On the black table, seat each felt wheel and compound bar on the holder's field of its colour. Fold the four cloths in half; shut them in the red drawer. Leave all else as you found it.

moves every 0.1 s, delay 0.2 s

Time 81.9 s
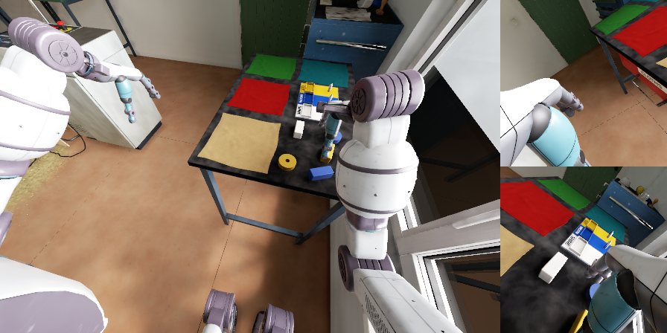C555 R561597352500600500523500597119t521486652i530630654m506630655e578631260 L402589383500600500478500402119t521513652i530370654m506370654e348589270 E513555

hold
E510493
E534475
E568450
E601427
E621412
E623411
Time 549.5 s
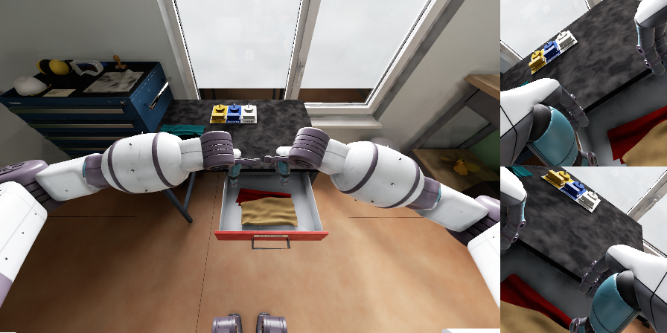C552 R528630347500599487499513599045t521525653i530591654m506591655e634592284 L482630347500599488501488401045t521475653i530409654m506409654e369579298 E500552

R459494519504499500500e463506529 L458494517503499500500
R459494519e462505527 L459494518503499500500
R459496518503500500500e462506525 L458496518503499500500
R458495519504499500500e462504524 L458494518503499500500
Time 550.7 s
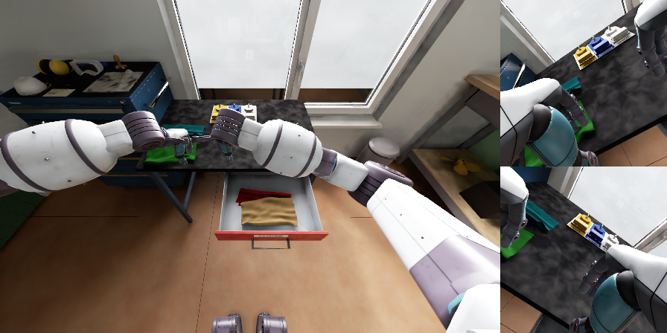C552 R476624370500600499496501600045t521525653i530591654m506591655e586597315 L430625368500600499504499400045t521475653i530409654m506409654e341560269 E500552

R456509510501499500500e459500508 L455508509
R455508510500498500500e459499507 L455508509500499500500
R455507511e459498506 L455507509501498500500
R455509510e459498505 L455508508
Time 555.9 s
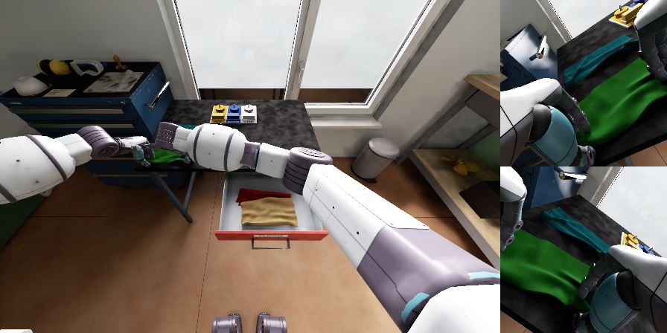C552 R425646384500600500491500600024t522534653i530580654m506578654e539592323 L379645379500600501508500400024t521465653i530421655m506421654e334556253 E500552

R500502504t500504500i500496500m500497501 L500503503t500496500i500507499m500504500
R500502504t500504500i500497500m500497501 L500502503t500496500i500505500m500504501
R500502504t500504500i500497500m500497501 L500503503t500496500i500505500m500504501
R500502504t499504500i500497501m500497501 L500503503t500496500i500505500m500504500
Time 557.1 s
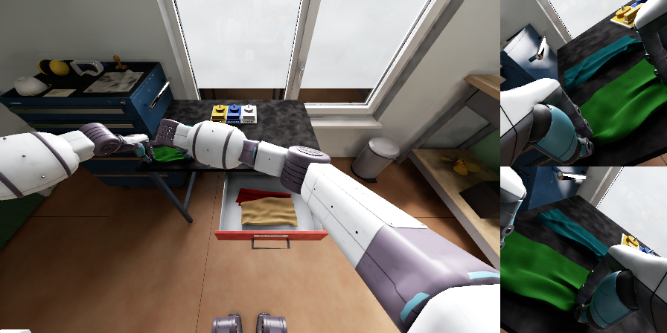C552 R424646388500600500491500600000t521545654i530565655m506563655e537591324 L379645383500600500508500400000t522456654i530437655m506436655e335557256 E500552

Rt501513496i500492497m500497498 Lt501484496i499509497m500503498
Rt501516495i500490496m500496498 L500503500500499500500t501484495i499510496
Lt501484495
Lt501483495
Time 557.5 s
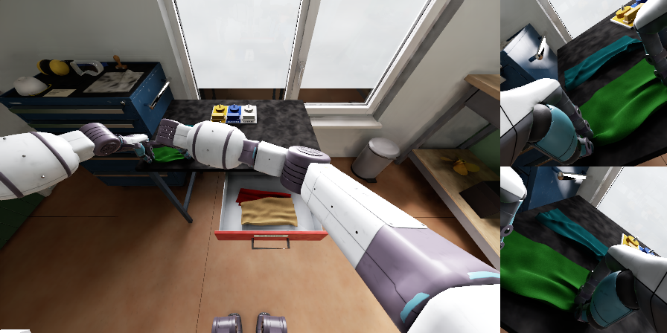C552 R424646388500600500491500600000t521546654i530564655m506562654e537591323 L379645383500600500508500400000t522456654i530437655m506437654e335557256 E500552

Lt501484495
R501502500
R501500500e501496503 L500501500
R500497501e502490506 L500498501
R500491502e503482510 L499492502
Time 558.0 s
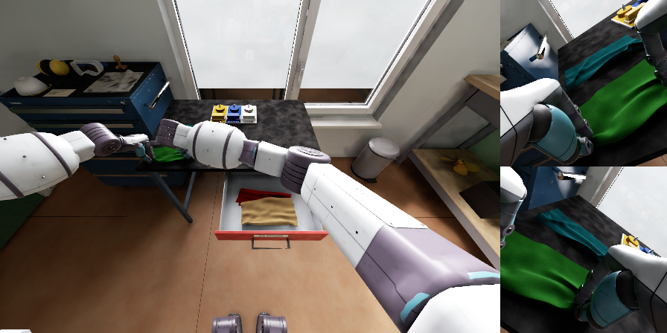C552 R424646388500600500491500600000t522547654i531564655m506562654e537591323 L379645383500600500509500400000t521455654i530436655m506437654e335557256 E500552

R501484502e504475512 L499485503m500503499
R502477502e504470514 L500477503500501501500
R502472501e504474511 L501473504
R502471502e503482508 L502472504
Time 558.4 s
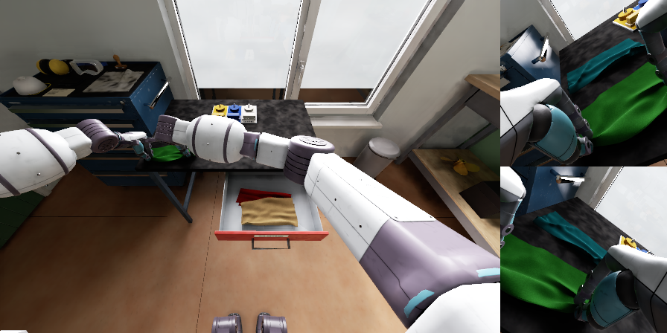C552 R425641388500600500492500600000t522547654i531564655m506561654e539584327 L379641383500600500509500400000t521454654i530436655m506437654e335556255 E500552

R503472502e502486506 L503471505500501500500
R504472503500501499500e502487506 L504473505
R504471503e502486506 L504472505499501500500
R505472503499501500500e502487505 L504472505499501500500
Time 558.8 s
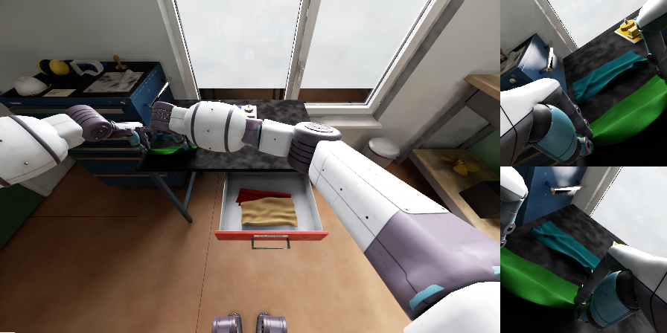C552 R426630389500600500492500600000t521547654i531564655m506561654e540576330 L380629385499600500508500400000t521454654i530436655m506438654e334553256 E500552

R505471503499501500500e503486505 L505471505500502500500
R509473502500502500500e507487505 L509473504
R514477501 L514477502
R520481500500501500500 L520481502500501500500
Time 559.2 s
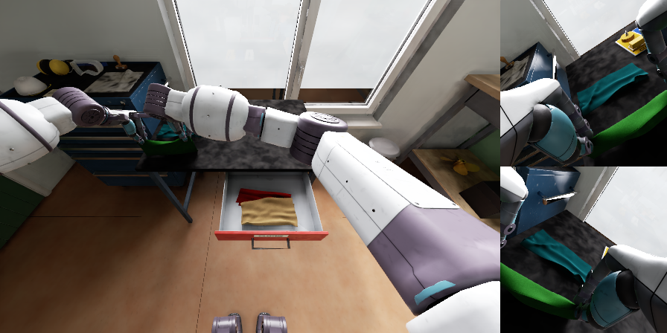C552 R428617390500600500493500600000t521547654i531564655m506561654e542570333 L382617387499600500506500400000t521454654i530436655m506438654e334550257 E500552

R524488497499501500500 L525488500500502500500
R528494495 L527493498
R528496495500501499500e527499500 L529495497499501500500
R528497495500502499500e527498499 L529497496499501500500
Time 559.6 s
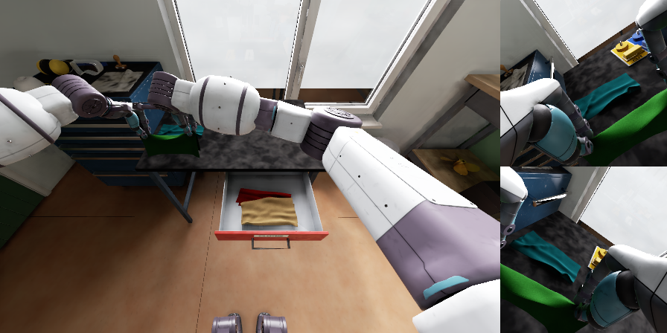C552 R436610389500600500495500600000t521547654i531564655m506561654e549567334 L390610387499600500504500400000t521454654i530436655m506438654e335550259 E500552

R528496495e526499499 L529497496
R529497495499501500500e527500498 L528498496500501500500
R528497495 L529498496
R529496496500501500500 L528496497500501500500
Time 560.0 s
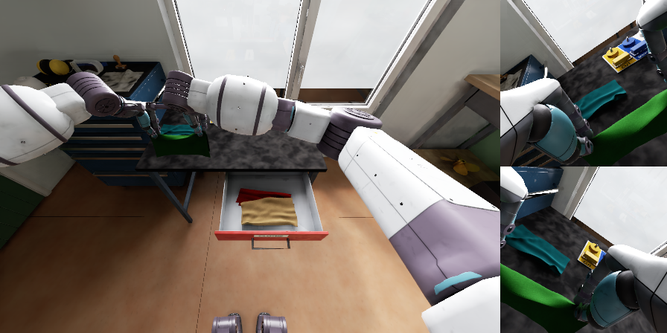C552 R448609387500600500497500600000t521547654i531564655m506561654e560567334 L402609386499600500503500400000t521454654i530436655m506438654e337551263 E500552

R529497495 L529497496
R529497495499501499500 L529497496499502500500e507502514
R528497495499501500500 L529497497e507501514
R528497495499501500500 L529498497e507502514
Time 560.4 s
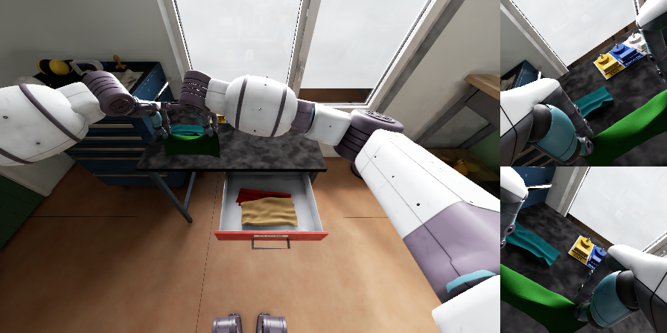C552 R460608385500600501498499600000t521547654i531564655m506561654e572568332 L414607384500600500502500400000t521454654i530436655m506438654e339553268 E500552

R529499496 L528499496500501500500
R529499496499501499500e526497494 L529499496
R528500496e526497493 L529500496499500500500
R528500496499500500500e526498492 L529501496498500500500
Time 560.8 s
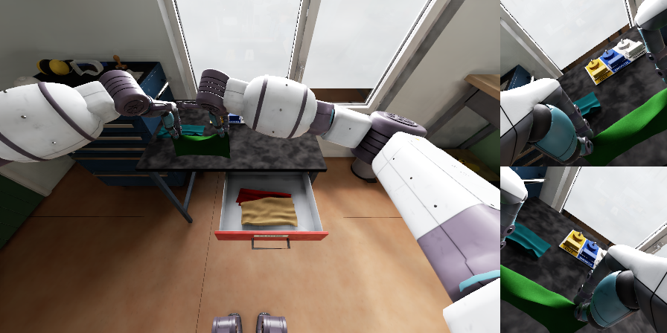C552 R472607384500600500499500600000t521547654i531564655m506561654e583568330 L426607383499600500500500400000t521454654i530436655m506438654e342554274 E500552

R529503496498500500500e527500490 L529503496
R529502496 L529503496
R529502496498500500500 L528502496499500500500
R528502496 L528503496498500500500
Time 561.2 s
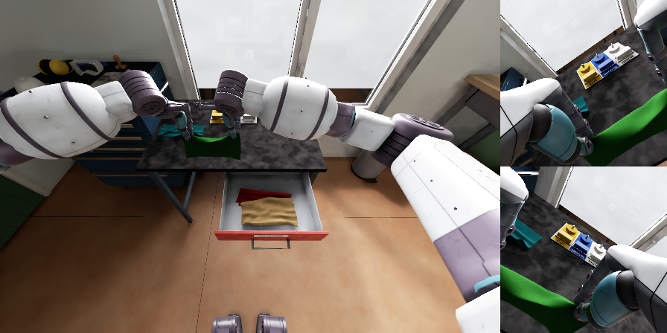C552 R484607382500600498500502600000t521547654i531564655m506561654e594568326 L438607381500600498500498400000t521454654i530436655m506438654e347557281 E500552

R529502496498500500500e524507487 L529502496
R529502496 L529502496499500500500
R528503496 L528502496499500500500e515503518
R524501497499500500500 L524501497499500500500
